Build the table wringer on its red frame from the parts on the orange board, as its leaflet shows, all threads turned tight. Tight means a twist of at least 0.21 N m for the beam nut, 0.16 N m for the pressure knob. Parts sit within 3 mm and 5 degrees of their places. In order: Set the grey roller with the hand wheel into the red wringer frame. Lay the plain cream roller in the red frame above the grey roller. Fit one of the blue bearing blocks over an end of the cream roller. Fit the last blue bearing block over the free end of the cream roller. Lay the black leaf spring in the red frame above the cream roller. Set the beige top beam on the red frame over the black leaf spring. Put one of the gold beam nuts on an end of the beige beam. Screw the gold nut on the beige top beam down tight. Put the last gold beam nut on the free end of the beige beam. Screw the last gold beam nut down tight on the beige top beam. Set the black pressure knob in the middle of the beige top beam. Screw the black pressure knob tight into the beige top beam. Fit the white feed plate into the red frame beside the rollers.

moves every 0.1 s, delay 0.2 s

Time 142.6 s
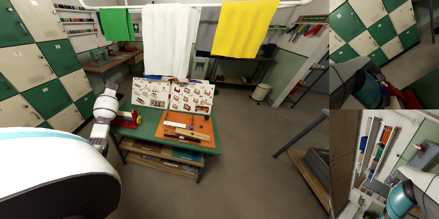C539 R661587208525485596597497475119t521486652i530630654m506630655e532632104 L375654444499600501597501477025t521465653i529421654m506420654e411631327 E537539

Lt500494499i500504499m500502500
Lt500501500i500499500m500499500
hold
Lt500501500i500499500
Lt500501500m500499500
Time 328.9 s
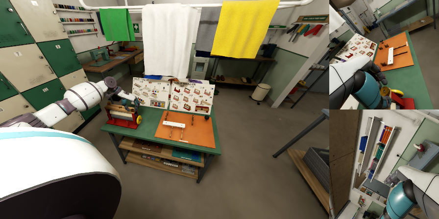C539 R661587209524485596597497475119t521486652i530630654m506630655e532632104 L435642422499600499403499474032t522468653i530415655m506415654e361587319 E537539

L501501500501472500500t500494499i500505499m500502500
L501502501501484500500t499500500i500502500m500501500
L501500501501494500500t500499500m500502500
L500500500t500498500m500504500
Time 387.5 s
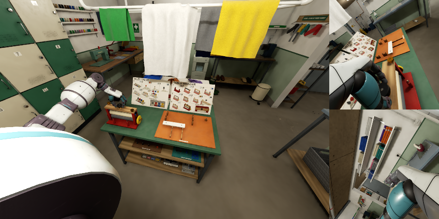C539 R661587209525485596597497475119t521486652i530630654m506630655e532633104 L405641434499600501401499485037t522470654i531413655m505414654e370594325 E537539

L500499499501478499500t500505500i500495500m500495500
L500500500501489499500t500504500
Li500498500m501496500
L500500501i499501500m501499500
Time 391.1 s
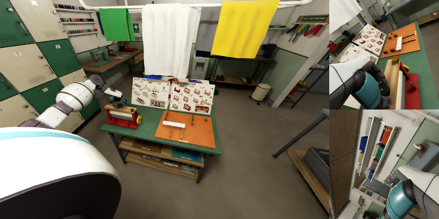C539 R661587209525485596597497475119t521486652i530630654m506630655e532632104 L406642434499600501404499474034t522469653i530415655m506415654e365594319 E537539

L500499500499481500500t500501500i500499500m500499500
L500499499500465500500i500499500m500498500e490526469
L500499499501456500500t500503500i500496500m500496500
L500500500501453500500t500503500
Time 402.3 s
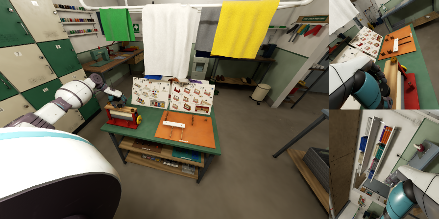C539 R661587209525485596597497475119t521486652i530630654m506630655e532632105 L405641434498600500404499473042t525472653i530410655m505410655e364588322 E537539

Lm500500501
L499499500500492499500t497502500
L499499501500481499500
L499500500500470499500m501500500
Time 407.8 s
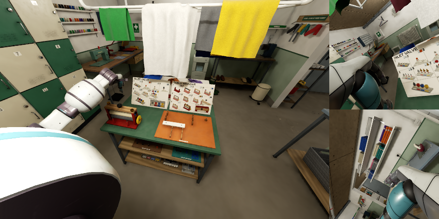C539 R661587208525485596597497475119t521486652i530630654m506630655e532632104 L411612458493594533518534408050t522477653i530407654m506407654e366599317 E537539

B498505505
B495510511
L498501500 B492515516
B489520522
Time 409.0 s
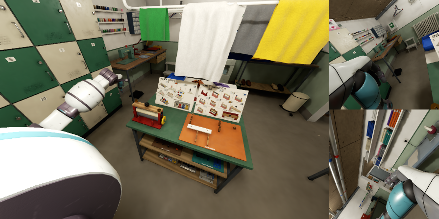C539 R661587208524485596597497475119t521486652i530630654m506630655e532632104 L411612458493594533518534408050t522477653i530407654m506407654e366599317 E537539

B480536539
B481534537
B483532534
B485529531
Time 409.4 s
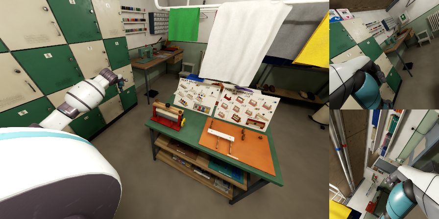C539 R661587208524485596597497475119t521486652i530630654m506630655e532632104 L411613458493594533518534408050t522477653i530407654m506407654e366599317 E537539

B487525527
B489520522
B492515516
B495510510
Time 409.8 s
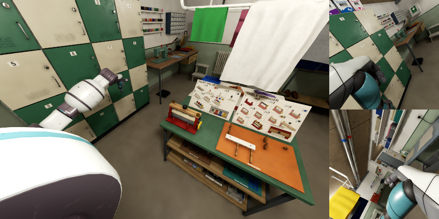C539 R661587208525485596597497475119t521486652i530630654m506630655e532633105 L411613458494594533518534408050t522477653i530407654m506407654e365599316 E537539

B498504505
hold
hold
hold
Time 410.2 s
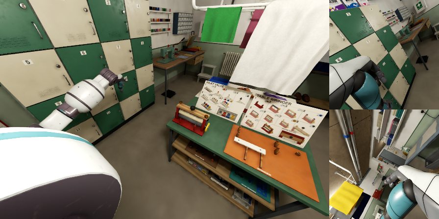C539 R661587208525485596597497475119t521486652i530630654m506630655e532633104 L411613458494594533518534408050t522477653i530407654m506407654e367599317 E537539

hold
hold
E494500
E474502
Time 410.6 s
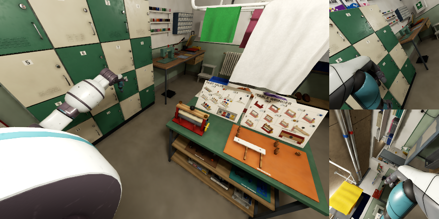C539 R661587208525485596597497475119t521486652i530630654m506630655e532632104 L411612458493594533518534408050t522477653i530407654m506407654e366599317 E537539

E442503
E409505
E386506
E380507
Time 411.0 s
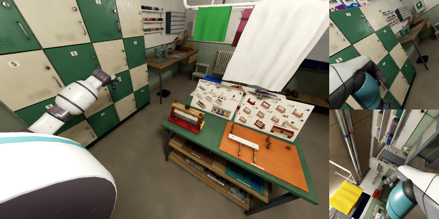C540 R662587229512485598599497488119t521486652i530630654m506630655e548632109 L382612445489594532530534411050t522477653i530407654m506407654e355599299 E530539

E394506
E425505
hold
hold
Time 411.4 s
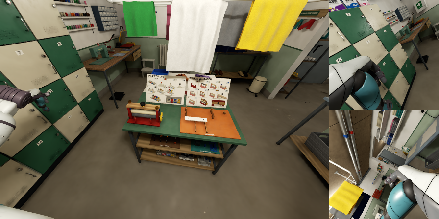C541 R646586296470485594595497530119t521486652i530630654m506630655e592632140 L303612376477594525564534431050t522477653i530407654m506407654e339598233 E505541

hold
hold
hold
hold
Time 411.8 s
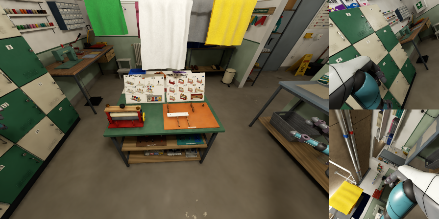C542 R635586317457485589590497543119t521486652i530630654m506630655e604631154 L283611346473594521573534441050t522477653i530407654m506407654e340598210 E497541

hold
Ri499500500m500498500
Ri497500500m500476498
Ri494500500m500446482
Ri493500499m502432454
Rm503449448
Rm502477461
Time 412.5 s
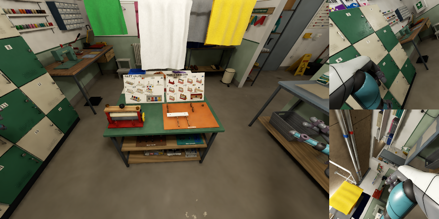C542 R635586317457485589590497543103t521486652i526629653m505591646e604631154 L283611346473594521573534441050t522477653i530407654m506407654e340598209 E497541

hold
Rm500498492
Ri499499500m500500494
R495498506499499498500t500503501i499496500 L504492501501499498500t500497500i500503500m500504500
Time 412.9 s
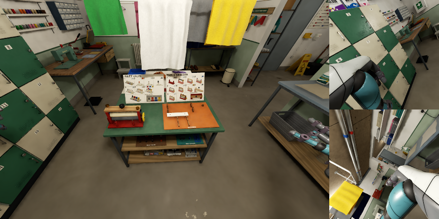C542 R635586317457485589590497543083t521486652i522625654m508554597e604631154 L283611346473594521573534441050t522477653i530407654m506407654e340598209 E497541

R487495516496497494500t500507501i500493500 L511481503502496494500t500493500i500507500m500507500
R478499528494495490500t500510501i500493499 L523475507504493490500t500491500i500506500m500505500
R472509537492493488500t500511501i500493499 L538479511504492487500t500497500i500504500m500505500
R469518541491492487500t500510500i500493499 L547487514504491485500t500497500i500504500m500505500e500501519
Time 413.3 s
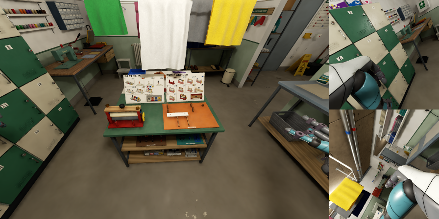C542 R631585321454490588589494546075t522491653i522618656m508555593e606632157 L287606347478595522577531445042t522473653i530411654m506411654e340597211 E497541

R468521541491492486500t500510500i500492500 L550493515505491485500t500502500i501500500m499500500e502504520
R468523540491493486500t500511500i500490497 L551498514505491485500t500492499i500505499m500502499
R467524539491493486500t500510499i501489491 L551502514505491485500t499500500i500501500m500501500
R468524539491492486500t500510494i502489486 L551503515505491485500t500499500i499500500m500501500
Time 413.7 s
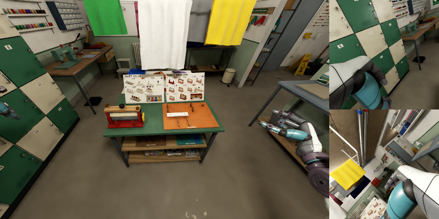C542 R616594339444512582580482558055t522505653i522606654m508555593e619634173 L309601353496596529590516459035t522470653i530415654m505414654e341600220 E497541

R468525539491492485500t501511487i501496492 L551506515505491484500t501492498i500506499m500504499
R469526539491492485500t502510484i501497492e528493543 L552507514505491484500t500500501i500500501m500501500e516521525
R469527539490493486500t501508496i500497498e527492546 L551509514505491485500t500496500i500503500m500502500
R469526539490493486500t500510502i502488493m501500497e525491549 L550509514505492485500t500491498i500505498m500503499
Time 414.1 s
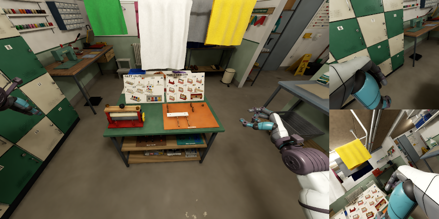C542 R602605355440534573568475568035t523520642i523596642m508555593e629633190 L331603359512592536596498473024t522463652i530420654m506418654e347608231 E497541

R468526538491493486500t500500497i500500498m501500500 L551511514505492485500t500502500i500499500m500499500
R468526539491492486500t500502495i500499500m500500499 L551511514505491485500
R469528539490492485500t501496493i500505499m500500502 L551513514505491485500
R470528539491493485500t500497497i500503500 L550513514505491485500m500499501
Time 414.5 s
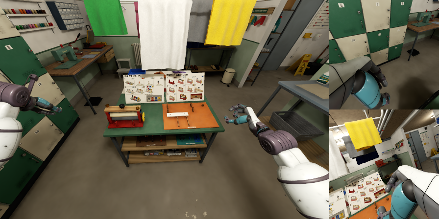C542 R591616369441551562557472577026t523526640i524590637m509555592e636631206 L351606365524586545597482483022t522461652i530420654m506419653e354617238 E497541

R469528538491493486500 L550513513505491485500e534527521
R468528538491493486500 L550514513505491485500e536527519
R469528539491493486500 L551515513505492485500e539527518
R469529539491493486500 L551516513505492485500e542528516
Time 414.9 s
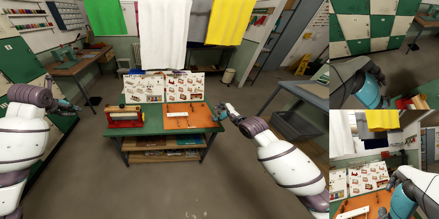C542 R575629387449572547540472587032t523522636i524594638m509555593e640627236 L375612371536575556592460495030t522467653i530417655m506417655e371632250 E497541

R468529539491493486500 L551516514505491485500e545527513
R467529539491493486500 L551516514505491485500e547525511
R467529539491492487500 L551517513505491485500e549524508
R467531538491492487500 L550519512505491485500e550524505
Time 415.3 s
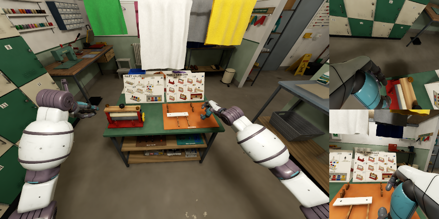C542 R564640400459585534527476593032t523522636i524594638m509555593e635627254 L394617377542563565582443502030t522467653i530417655m506417655e385640254 E497541

R467530538491493486500 L551519513505491485500e551523502
R466530538491493486500 L551519513505491485500e552521500
R466530539491493486500 L551519513506491486500e548518496
R466532538492493486500 L550521512506491486500e533513491
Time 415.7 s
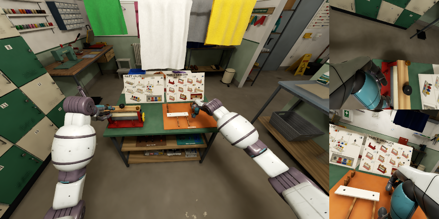C542 R551653415474595518512485598032t523522636i524594638m509555593e623626277 L415623382545549575568427507030t522467653i530417655m506417655e406650257 E497541

R466531537492493486500 L550521513505490485500e518509489
R469526533493494488500 L550521512505491485500e519508489
R474521527494495490500 L550523512506491485500e535511488
R484515516497496494500 L550524512506491485500e548512487
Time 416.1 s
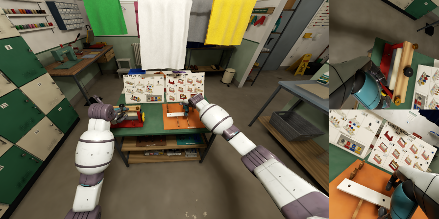C542 R537667432494600503499497600032t523522636i524594638m509555593e599620303 L439632389542532585547412509030t522467653i530417655m506417655e423657254 E497541

L551524512506491485500e553511487
R500501501 L550525511505491486500e554508485
L550528510505491486500e543506485
L546529511506490485500e524504486
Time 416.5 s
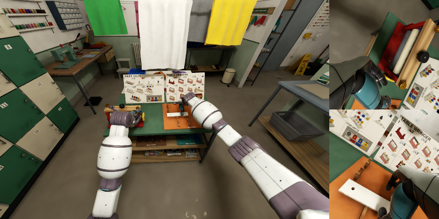C542 R533670436500600500495500600032t523522636i524594638m509555593e592618308 L457640394536518591529405507030t522467653i530417655m506417655e438660250 E497541

L542534511505490485500e518503486
L533534508505492488500e525502485
R500499500 L524530505504494490500e533501484
L513522501502496494500e526501487
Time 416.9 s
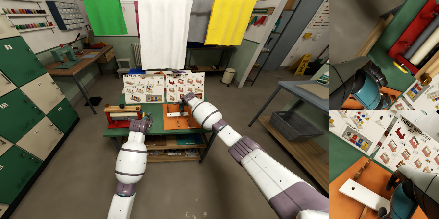C542 R533670437500600500495500600032t523522636i524594638m509555593e592618308 L477653399525503597506400502030t522467653i530417655m506417655e455662243 E497541

L504510500e512500494
Le502500498
L498502500500500500500
hold
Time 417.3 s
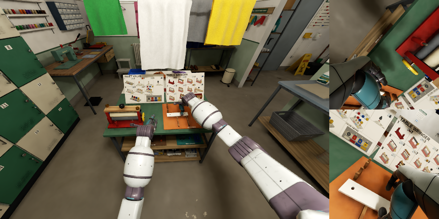C542 R533670437500600500495500600032t523522636i524594638m509555593e592619308 L480659400521500598500400500030t522467653i530417655m506417655e461662240 E497541

hold
hold
hold
R501500500 L500500500
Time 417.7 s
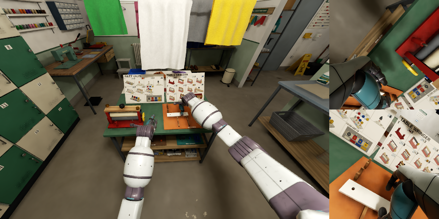C542 R533670436500600500495500600032t523522636i524594638m509555593e592618308 L480659400521500598500400500030t522467653i530417655m506417655e461662240 E497541

hold
hold
hold
R490503501500498499500
R481507502500496499500
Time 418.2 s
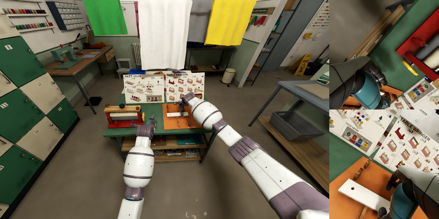C542 R533670436500600500495500600032t523522636i524594638m509555593e592618308 L480659400521500598500400500030t522467653i530417655m506417655e462662240 E497541

R482515501
R492523501500498500500
R499526500500499500500
R501522499 L501499500
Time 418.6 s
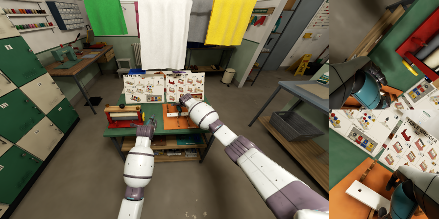C542 R527676437501600500491500600032t523522636i524594638m509555593e587620309 L480659400521500598500400500030t522467653i530417655m506417655e462662240 E497541

R501513499
hold
Rt501504498i501497497
Rt501505498i501495497 L500501501
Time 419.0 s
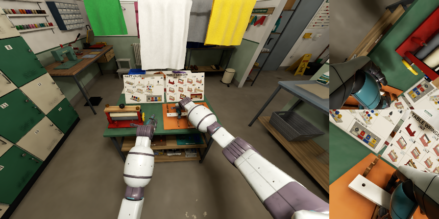C542 R527681437500600500491500600032t523523635i524594638m509555593e586621309 L480659400521500598500400500030t522467653i530417655m506417655e462662240 E497541

hold
Ri500496500
Rt500503500i500495500
Rt500500501i499500500
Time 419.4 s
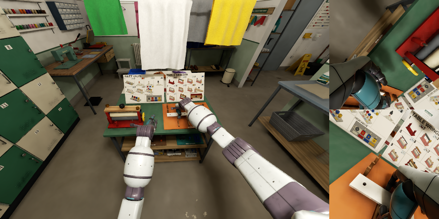C542 R527682437500600500491500600025t524526633i525590635m509555593e586621308 L480659400521500598500400500030t522467653i530417655m506417655e462662240 E497541

Rt500503500i500497499m500500498
Rt501507499i501494498m500499496
Rt501510498i502490497
Rm500500496
Rt501511498i502490497m500500496
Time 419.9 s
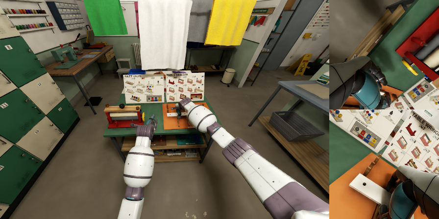C542 R527682437501600500491500600022t524528633i525587635m509554590e586621308 L480659400521500598500400500030t522467653i530417655m506417655e462662240 E497541

Rm500500496
Rm500500496
Rm500500496
hold
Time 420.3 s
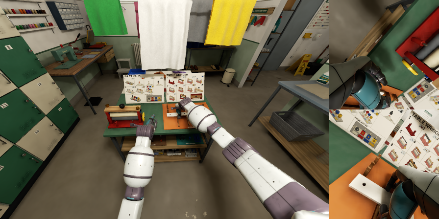C542 R527682437501600500491500600022t524529633i526587635m509554586e586621308 L480659400521500598500400500030t522467653i530417655m506417655e462662240 E497541

R500499501m500500496
R500496501
R500492501
R500490500m500501498
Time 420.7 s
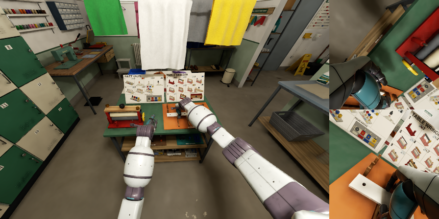C542 R527682437501600500491500600022t524529633i526587635m509554581e586621308 L480659400521500598500400500030t522467653i530417655m506417655e462662240 E497541

R500489500
R500488500
R498483500
R495478498
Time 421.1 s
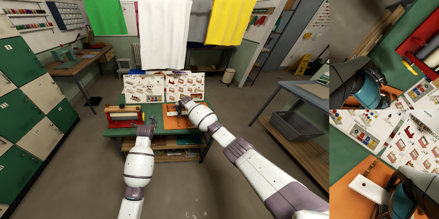C542 R527677437501600500491500600022t524529633i526587635m509555579e587620309 L480659400521500598500400500030t522467653i530417655m506417655e462662240 E497541

R486477493
R473479487499501500500
R461483481e491502501
R457485479e489503501
